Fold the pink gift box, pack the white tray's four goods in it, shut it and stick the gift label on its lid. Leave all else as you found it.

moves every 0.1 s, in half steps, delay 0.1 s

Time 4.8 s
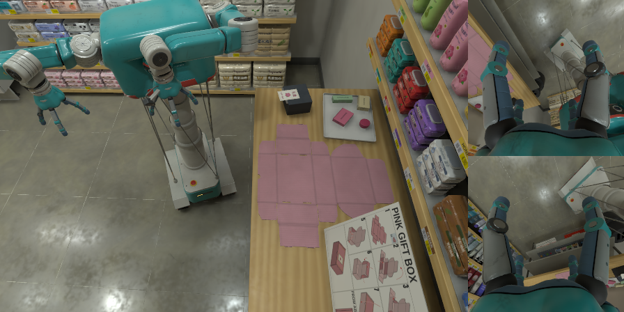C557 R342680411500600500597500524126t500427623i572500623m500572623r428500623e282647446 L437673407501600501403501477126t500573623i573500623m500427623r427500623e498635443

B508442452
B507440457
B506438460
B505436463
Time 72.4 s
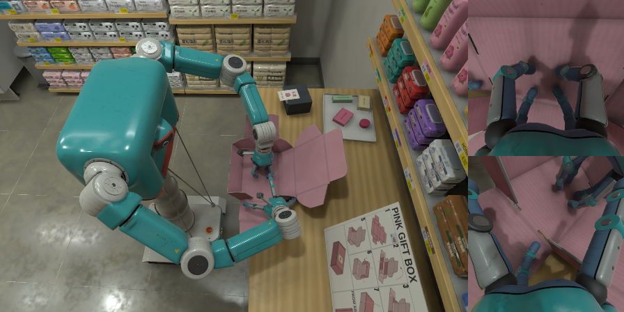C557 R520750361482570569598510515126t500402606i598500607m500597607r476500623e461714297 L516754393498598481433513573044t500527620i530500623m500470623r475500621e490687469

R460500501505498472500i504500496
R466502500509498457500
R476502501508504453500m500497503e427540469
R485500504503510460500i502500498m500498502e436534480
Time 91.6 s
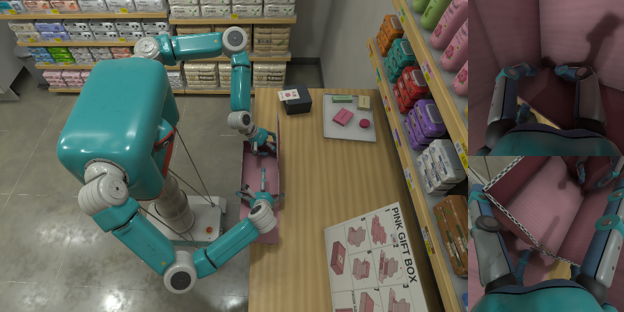C557 R514747365505571571600501492126t500409613i600500605m500577621r450500623e450721292 L526749419558581496438542434043t500528623i528500623m500471623r472500623e492666483

Li499500500
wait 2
L500500500
L500506500498500500500
L498510500
L498514500
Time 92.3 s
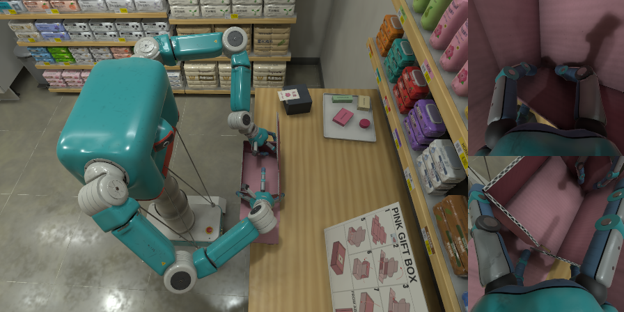C557 R514747365505571571600501492126t500409613i600500605m500577621r450500623e450721292 L526750419558581496438541433043t500528623i528500623m500472623r472500623e492667483

L500518500
L498516498
L499516496
L500520498
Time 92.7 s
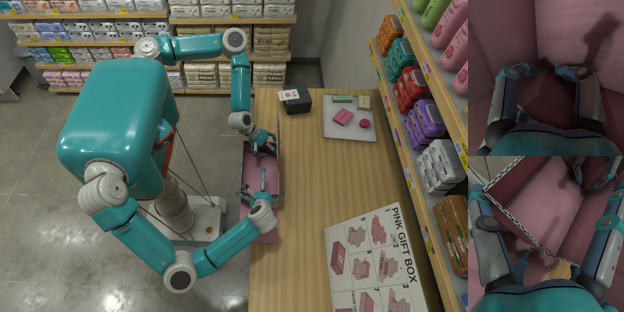C557 R514747365505571571600500492126t500409613i600500605m500577621r450500623e450721292 L526751420557582495437540434043t500528623i528500623m500472623r472500623e492668483

L500520498
L500522498
L500522498
hold
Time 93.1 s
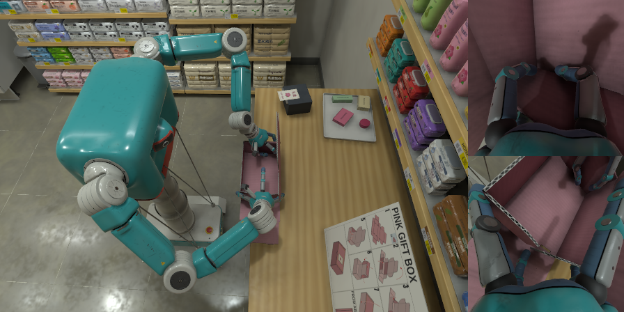C557 R514747365505571571600500492126t500409613i600500605m500577621r450500623e450721292 L526752419556583494436539434042t500528623i528500623m500472623r472500623e492668484

hold
Rt500494495m500510495r514500501
Rt500493493m500516490
Rt500495494m500516489
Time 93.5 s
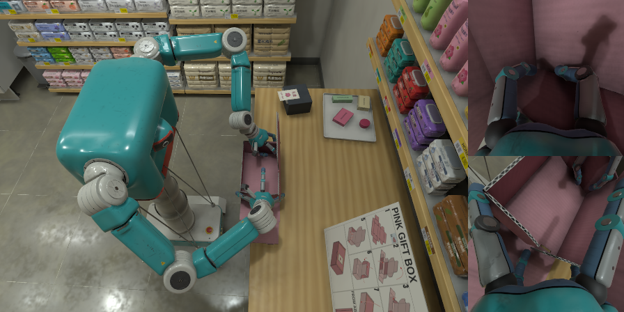C557 R514748365505571570600501493126t500405609i600500605m500584617r457500623e449721292 L526752419556583494436538434042t500527623i528500623m500472623r472500623e492668484

Rt500497497m500514489
Rm500508494
Rt500499499
hold
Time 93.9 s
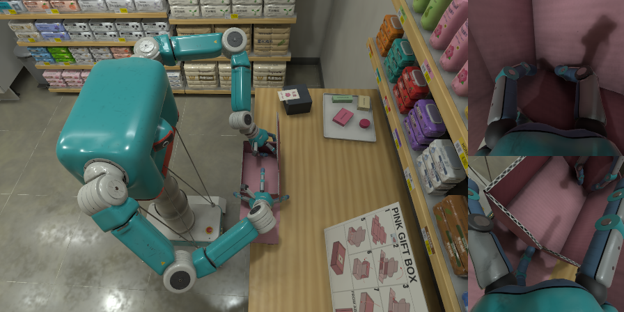C557 R513748365505571570600501493126t500402606i600500605m500598607r463500624e449721292 L526752419556583494436538434042t500527623i528500623m500472623r472500623e492668484

hold
Rm500501499
Rm500501498
Lt500501500
Rm500500499
Rm500499501
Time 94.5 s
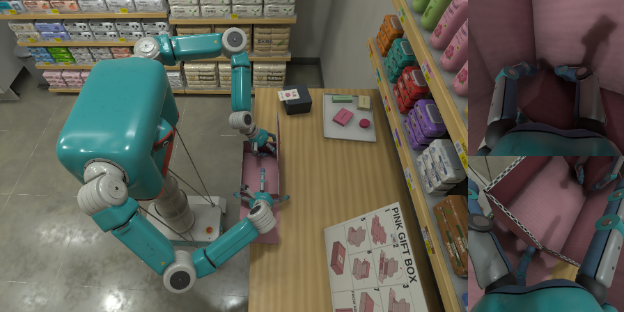C557 R513748365505571570600501492126t500403606i600500605m500597608r463500624e449721292 L526752419556583494436538434042t500527623i528500623m500472623r472500623e492668484

Lt500501501
R502498500
hold
R502498500
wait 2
L502500500500500500500
Lt500502500
L502500498t500501500
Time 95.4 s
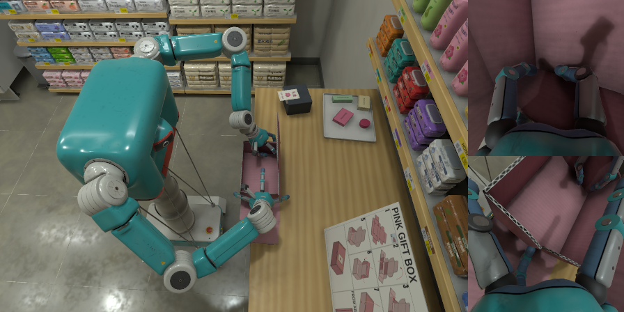C557 R514748365504571570600501493126t500403606i600500605m500597608r463500624e450721292 L526752419553584492434536434043t500528624i528500623m500472623r472500623e492667485

Lt500500499
Lt500499500
hold
L498498500500500500500
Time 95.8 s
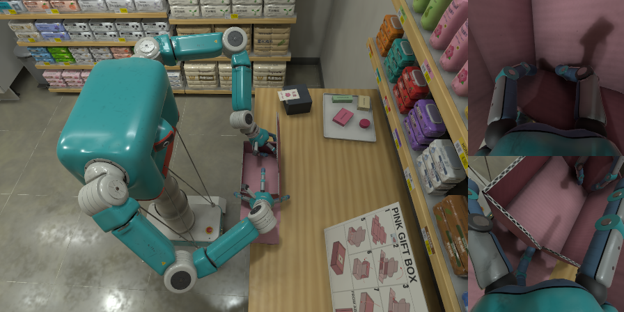C557 R514748365504571570600501493126t500403606i600500605m500597608r463500624e450721292 L527752419555583493435537434043t500528623i528500623m500472623r472500623e492667484

hold
hold
hold
R496490471 Lt500502500i501500500m500499500r499500500
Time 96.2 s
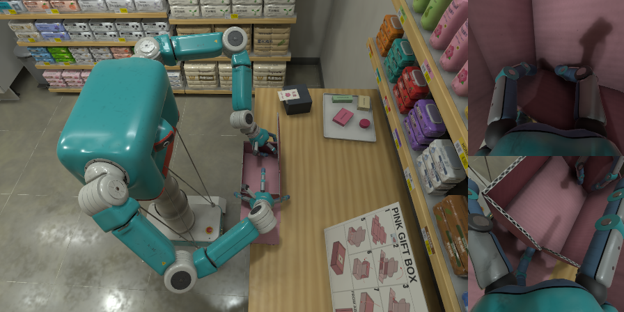C557 R514748365504571570600501493126t500403606i600500605m500597608r463500624e450721292 L526752419554584493435537434042t500528623i528500623m500472623r472500623e492667484

R495484447 Lt500504500i504500500m500496500r496500500
R495488459m500501499
L500498500
Lm500499500
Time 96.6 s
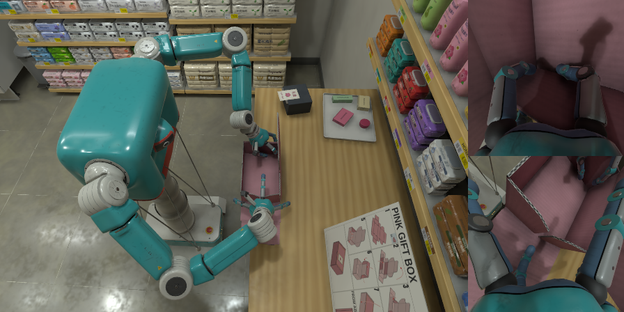C557 R513746357504571570600501492126t500403606i600500605m500597607r464500624e447719288 L526752419554584493435537434048t500531623i531500623m500469623r469500623e492667484

Rm500501499 Lt500501500
hold
hold
R496496501
hold
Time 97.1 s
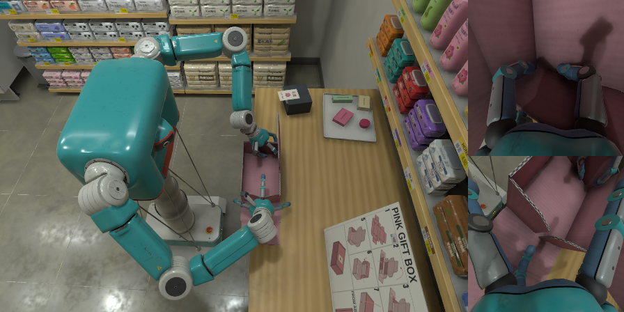C557 R513746358504571570600501493126t500403606i600500605m500598606r464500624e447719288 L526752419554584493435537434050t500531623i531500623m500468623r468500623e492667484

hold
hold
R498494488 L484488498501498506500
R497488477 L472470497504498515500
R497486477 L468434498502500531500
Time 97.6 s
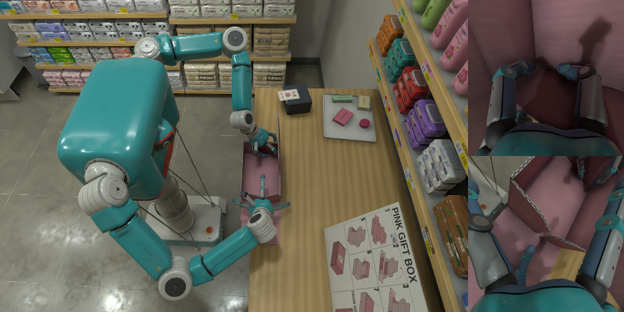C557 R513746356504571570600501492126t500403606i600500605m500598606r464500624e446719286 L524750419551586494434535433050t500532623i531500623m500468623r468500623e492665484

R496488481 L466408500498502546500
R496490483 L474416501493508543500
R496492483 L484438496488516531500
R498492484 L493460491490532517500
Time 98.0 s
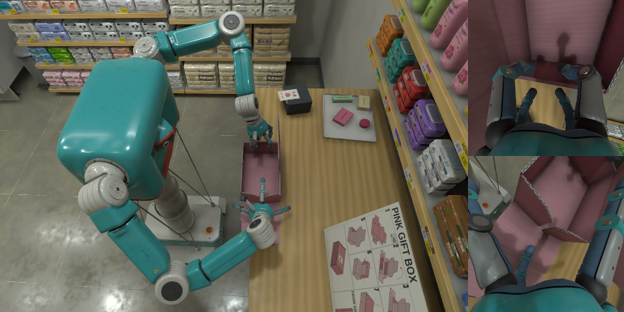C557 R512744352504571570600501493126t500403606i600500605m500598606r464500624e445718284 L518734419524597490424513436050t500532623i531500623m500468623r468500623e490653490

R498490484 L500476486494548503500
R498490484 L502484480497566496500
R496490485 L503488476497582492500
R496492487 L504490470497592490500
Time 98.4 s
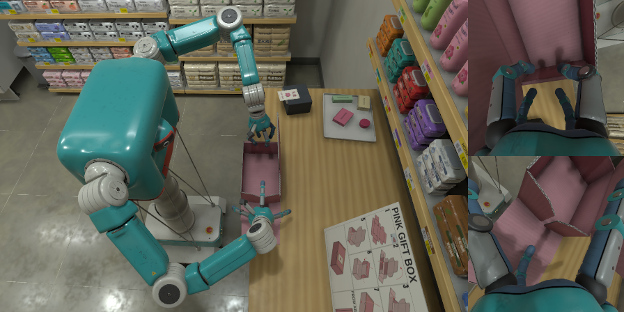C557 R512742348504571570600501492126t500403606i600500605m500598606r464500624e445716282 L517729415514596478404508472050t500532623i531500623m500468623r468500623e489654492

R496492487 L504490468500594488500
R496492485 L502492466500592486500
R496490487 L503492464500584488500
R497490490 L502494466499570490500
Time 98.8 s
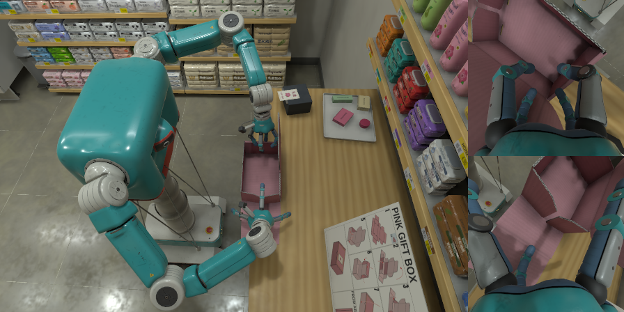C557 R512741345504571570600501492126t500403606i600500605m500598606r464500624e443715280 L518728407504595470409516539050t500532623i531500623m500468623r468500623e491659488

R497492490 L500498468499552492500
R495494489 L498510471499530494500
R495494491 L497526473500514498500
R495492491 L497566475
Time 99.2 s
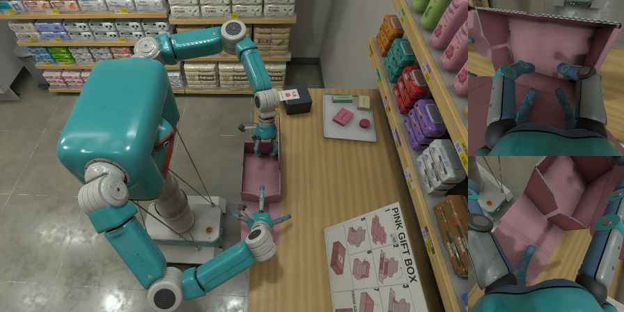C557 R511740343504571570600501492126t500403606i600500605m500598606r464500624e443715279 L518730400498595469428520566050t500532623i531500623m500468623r468500623e492663482

R497492492 L499602478e505556462
R497494494 L498604484
R495494495 L497580492
R495494495 L496558498
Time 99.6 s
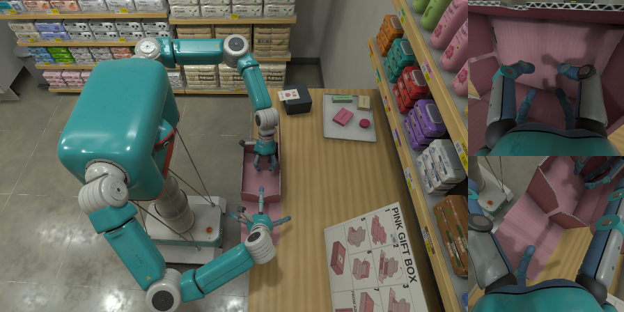C557 R511739341504571570600501492126t500403606i600500605m500598606r464500624e442714278 L518750396497595469429520567050t500532623i531500623m500468623r468500623e493675475

R494496497 L498542500
R496498498 L498542500
R502500496 L498546500
R504502497500500500500 L500548502t500500501i496500499m500504499r502500501
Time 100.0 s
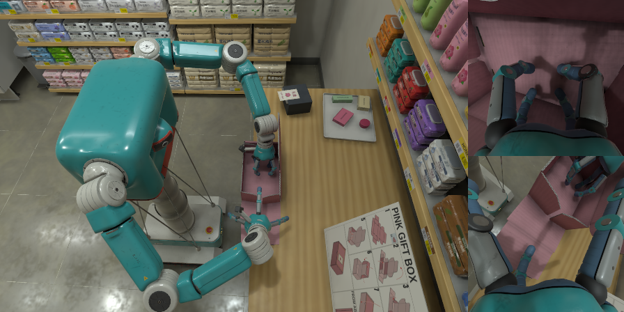C557 R509738341505571570600501492126t500403606i600500605m500598606r464500624e441714277 L518753395498595470429520567049t500531621i531500623m500468623r470500621e493677474

R504502499 L500546502t500496500i490500497m500510497r508500499
L504500499500500500500t500491499i484500495m500516495r513500498
Lt500492500i485500495m500515495r512500498
Lt500492499i491500497m500509497r509500498
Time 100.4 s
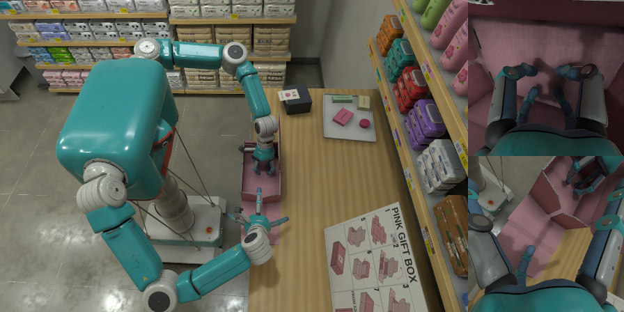C557 R510739340505571570600501492126t500403606i600500605m500598606r464500624e441714277 L518753395497596472428517568033t500525620i521500620m500479620r478500620e493676473

R496494501 Lt500496499
hold
Lt500512504i517500505m500483505r484500505
Lt500512504m500483505
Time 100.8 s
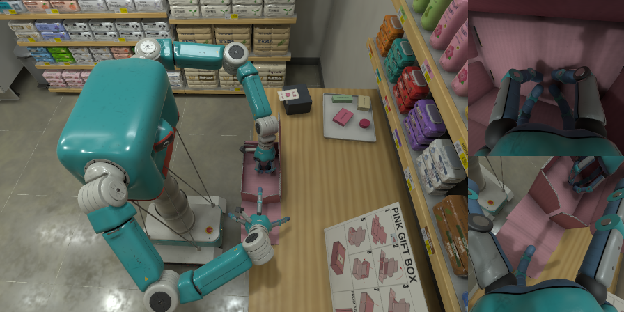C557 R510738340505571570600501492126t500403606i600500605m500598606r464500624e441714277 L518754395497596471429519567022t500520619i515500618m500485618r485500618e493677474

hold
Lt500508502r491500501
Lt500507502r492500502
R477500487507514511500t500526516i465500518m500466517r496500500 L500498502t500507501r492500501
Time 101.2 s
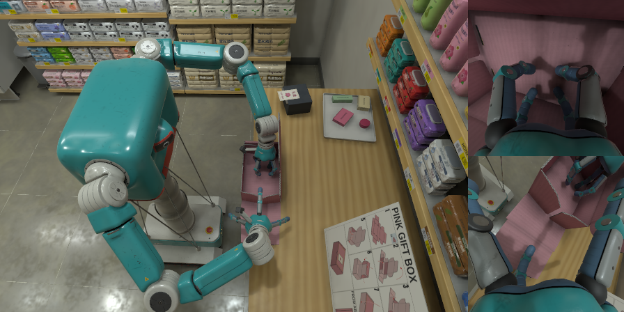C557 R510738340505571570600501492126t500403606i600500605m500598606r464500624e441714277 L519753395498595470429519567046t500528622i531500623m500469623r472500622e493676474

R434500463518538531500t500537518i461500518m500463517 L500494504498502500500t500508502r492500502
R407502452527552544500 L498490504
R405506454531554544500t500518504i481500503m500480503 L496488501498500498500r494500501
R418510463531550540500t500507501i487500501m500486501 L498490500498500498500t500499500r499500500
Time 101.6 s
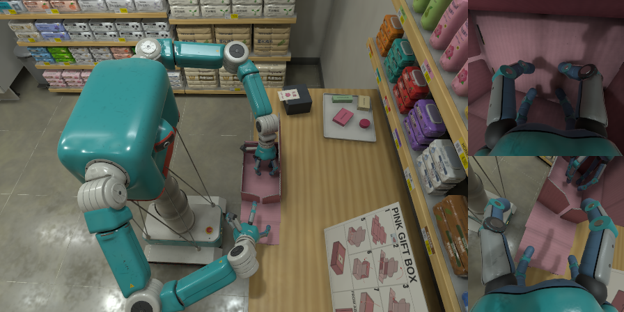C557 R495739333511562578590527466114t500437623i564500623m500564623r460500624e418717269 L519752395497595469429520568054t500536624i532500623m500468623r465500624e493676475

R427512469529546538500t500503500i488500500m500488500 L500494500t500497499r503500499
R439514474530540534500t500503500i488500500m500487500 Lt500496499
R450518482529536530500t500505500i488500500m500488500 Lr503500500
R463522487529530526500t500508500i490500500m500494500
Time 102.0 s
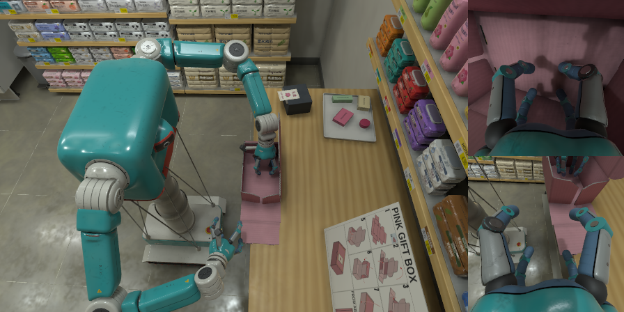C557 R481742326524548584563559449093t500442624i550500623m500549623r460500624e395719269 L519751395498595469429521568051t500533623i532500623m500468623r467500623e493675475

R477524491528524522500t500511500i495500500m500495500
R488542499528522516500t500513500i496500500m500496500 L500500500500500502500
R497568510531520512500t500503500i495500500m500495500r504500499 L502502500499500508500
R500586518531516508500t500512498i478500495m500479496r519500495 L502506500500500512500
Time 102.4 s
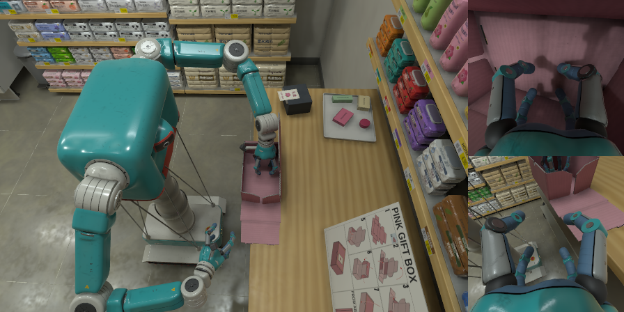C557 R477750326535533588543578454074t500455624i542500623m500542623r460500624e386726277 L519752395497595469429520568050t500532623i532500623m500468623r468500623e493676475

R503586521526510505500t500501500i499500500m500499500r501500500 L502508500502500514500
R520566519516506502500t500513497i488500497m500487497r511500497 L500508500502500514500
R545536512506504501500t500499501i510500502m500509502r489500502 L500510500500500514500
R552514505t500499500m500507501 L498514500500500514500
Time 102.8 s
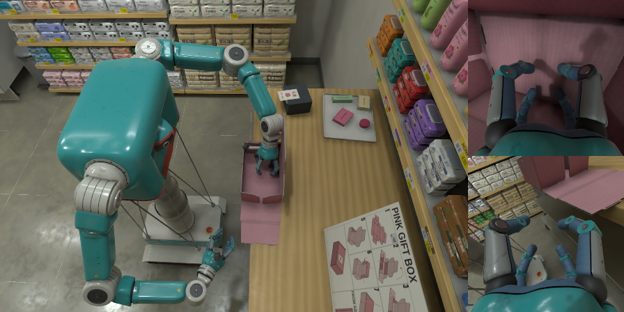C557 R480766330540519590537586465055t500463622i531500622m500532622r470500622e391735287 L520753395487594470427512568050t500532623i532500623m500468623r470500622e492679472

R540502501500500500500 L496516500500500512500
R522498501 L494516497501502510500r495500502
Rm500502500 Lr494500503
L490514497r492500504
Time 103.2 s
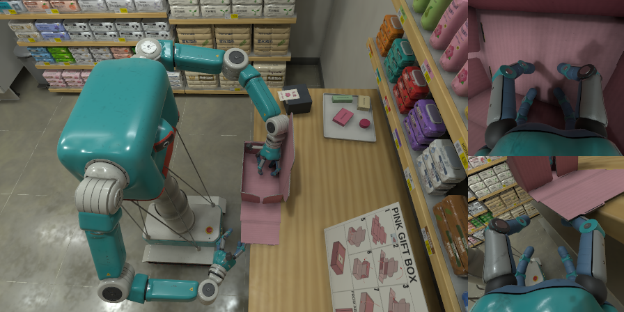C557 R487767330540519590537586465067t500460623i540500623m500540623r460500623e397736288 L520753396481594470427507568050t500532623i532500623m500468623r473500620e492681469

Lr491500505
Lr490500505
Lr489500506
R500498498 Lr487500506
Lr486500506
R500500498 Lr485500506
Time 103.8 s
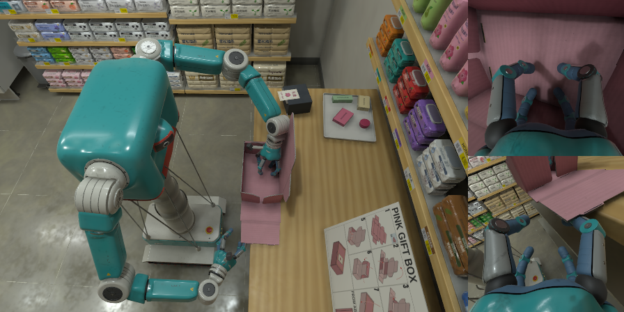C557 R487767330540519590537586465067t500460623i540500623m500540623r459500623e397736287 L520753396481594471427507568050t500532623i532500623m500468623r473500621e492681469

Lr484500506
Lr484500506
Lr483500505
R502492498 Lr482500505
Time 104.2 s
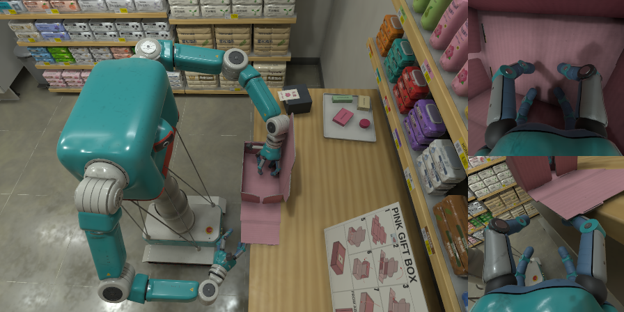C557 R487767330540519590537586465067t500460623i540500623m500540623r459500623e397736288 L520753396481594471427507568050t500532623i532500623m500468623r472500622e492680469

R500460496500498500500 Lr481500505
R501430492498494498500 Lr480500505
R501428492497490492500 Lr479500504
R503438492494486483500 Lr479500504
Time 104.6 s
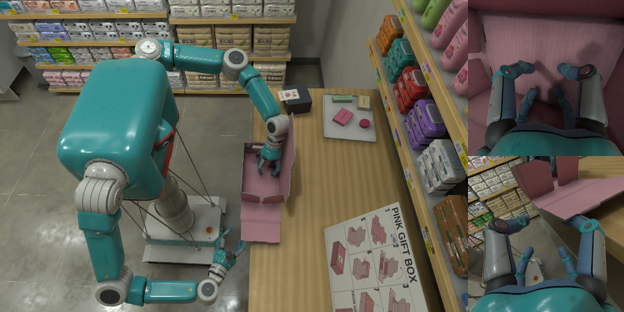C557 R487758329538519590540585465067t500460623i540500623m500540623r459500623e397732283 L520752396481594471427507568050t500532623i532500623m500468623r472500623e492680469

R511448493487476462500 Lr478500504
R521456495481468443500i501500500 Lr477500504
R531466496482470449500
R543474497486476466500 Lr477500504
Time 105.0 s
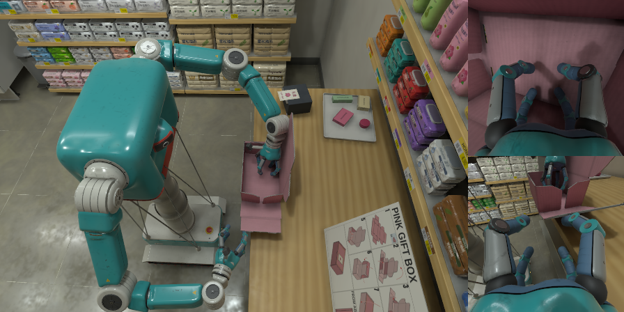C557 R490747328526519595570564468067t500460623i540500623m500540623r459500623e406730280 L520752395481594471427507568050t500532623i532500623m500468623r471500623e492680469

R565480498490480485500i502500500 Lr476500504
R580484502494484499500 Lr476500503
R567482514497490510500i503500500 L494520501498500504500r475500503
R540476531500496516500
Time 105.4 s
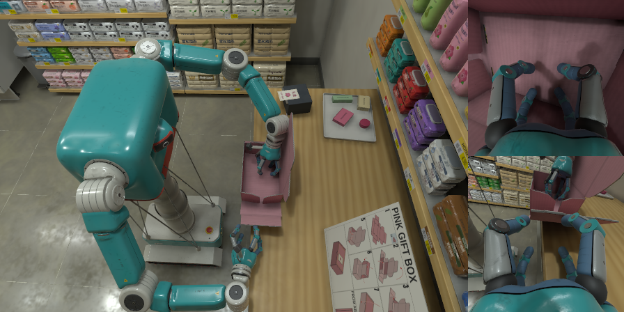C557 R504743328514523596579556475067t500460623i539500623m500540623r459500623e426726281 L520752395481594471427507568050t500532623i532500623m500468623r470500623e492680469

R521468555503500521500 Lr474500503
R515468576505502523500i503500500
R513476588504500519500e523512529 L496522501
R511488588499498510500i499500500e526512534 Lr474500503
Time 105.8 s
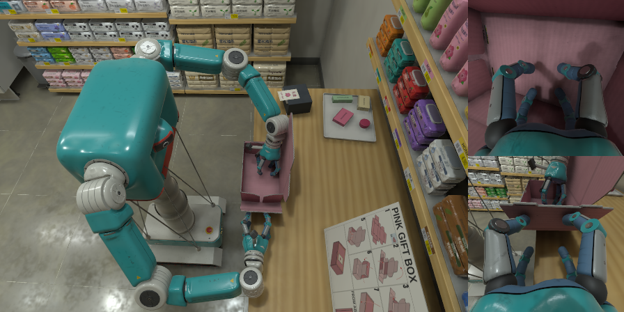C557 R509737341510523597570567477067t500460623i542500623m500540623r459500623e432727285 L520752395481594470427507568050t500532623i532500623m500468623r469500623e492680469

R508494578496496503500
R506496561496496500500 L496522501498500500500
R504498535t500499501 L492522499498500482500
R503500510498498500500 L486522496496500465500
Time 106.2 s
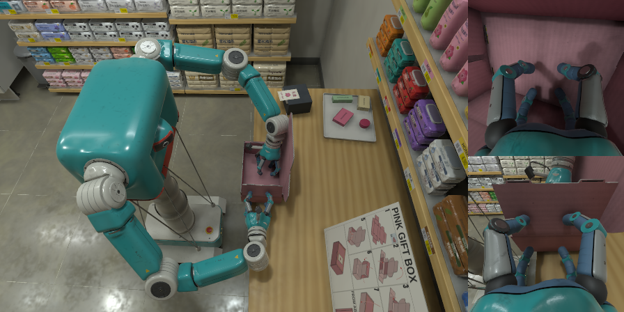C557 R510736357507525597569568477067t500459623i541500623m500540623r459500623e437728289 L520752395484594470427509567050t500532623i532500623m500468623r470500623e492679471

L488520497495500475500r473500503
hold
R502500500t500500499 L500520500
Lr477500502
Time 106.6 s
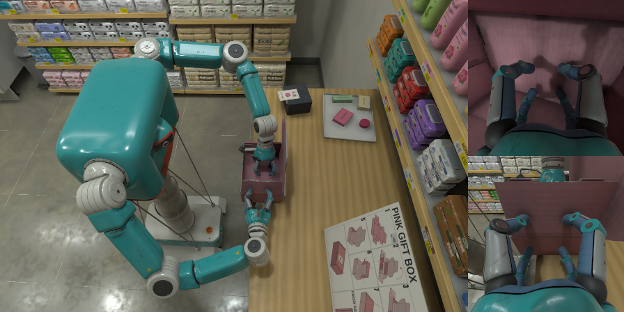C557 R510736357506526596569568477068t500459624i541500623m500540623r459500623e437728289 L518753395500595469429521567050t500532623i532500623m500468623r466500623e493676474

Rt500501499 L500520500
hold
R504500500 Lr478500503
Lr479500503
R504500500t500500501
hold
Lr480500503
hold
R501500506488500500500 Lr481500503
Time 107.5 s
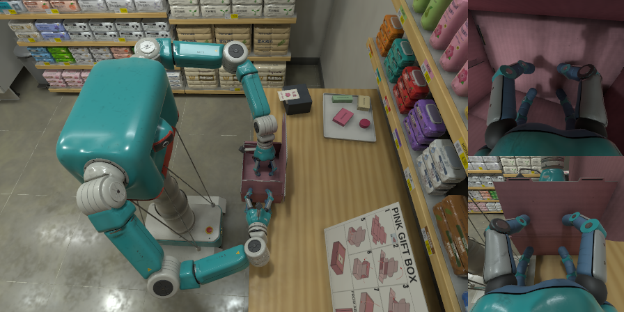C557 R510736357506526596570568477067t500460623i541500623m500540623r459500623e437728290 L518753395500595469429521567050t500532623i532500623m500468623r466500623e493676474

R500498516468502502500
R501498520453500504500
R503500521449500506500t500499499 Lr482500503
R506504519449500506500
